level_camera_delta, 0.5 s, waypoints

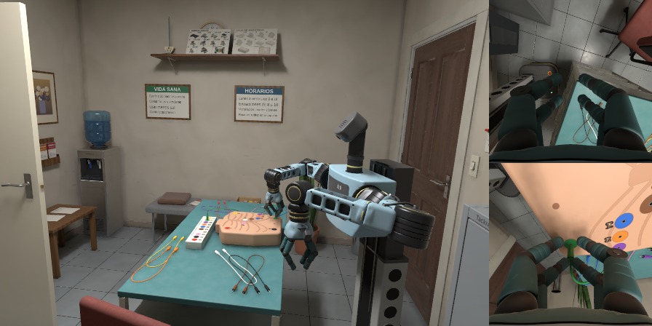R 178 577 1600, 12 96 26, -89 -2 45, 18, tips 18 -17 131, 19 17 131, -19 8 130, -19 -8 130. L 176 482 891, 1 99 -10, -99 0 -12, 23, tips 19 19 131, 19 -20 131, -19 -20 131, -19 19 131. Base. Camera 693, 0 19 98, 100 -2 0

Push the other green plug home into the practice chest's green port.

R499506499500500500499t500500500i500500500m500481490r500519490 L500500500500500500501t500501500i500500500m500500500r500501499 B500500500
